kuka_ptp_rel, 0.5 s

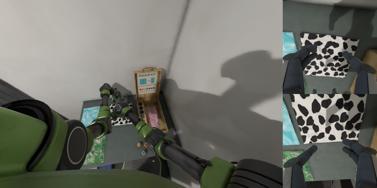R joints -54 30 52 37 -62 111, 380 295 102, 0 0 -100, 36 -93 0, 65, tips 0 -42 145, 12 40 147, -12 41 147. L joints 24 19 68 40 -90 86, 564 359 102, 0 0 -100, 35 -93 0, 65, tips 0 42 145, 12 -41 147, -12 -40 147. Torso joints 779. Base. Camera 105 19 974, 56 12 -82, 22 -98 0

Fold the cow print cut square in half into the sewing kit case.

R: PTP_REL {A1 0.07, A2 0.44, A3 -1.65, A4 0.41, A5 0.91, A6 -0.88}
R: GRIP(65.6)
L: PTP_REL {A1 -0.07, A2 0.28, A3 -1.18, A4 0.00, A5 0.73, A6 -0.52}
L: GRIP(65.9)
SET_torso({t1 -24.8})
